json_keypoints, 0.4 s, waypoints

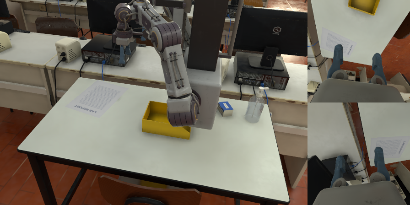R 311 -343 298, 0 0 -100, 0 100 0, 72. L 313 1 339, 0 0 -100, 0 100 0, 72. Base. Camera 2 954 833, 15 -79 -59, -98 -21 3
{"right": {"points": [310.7, -343.4, 418.0, 310.7, -389.3, 298.0, 310.7, -297.3, 298.0]}, "left": {"points": [312.9, 0.9, 458.9, 312.9, 46.9, 338.9, 312.9, -45.1, 338.9]}, "base": [0.0, 0.0, 0.000]}

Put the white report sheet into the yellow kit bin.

{"right": {"points": [321.7, -333.2, 408.0, 321.3, -379.1, 288.0, 322.2, -287.1, 288.0]}, "left": {"points": [319.4, 15.1, 458.9, 319.4, 61.1, 338.9, 319.4, -30.9, 338.9]}}
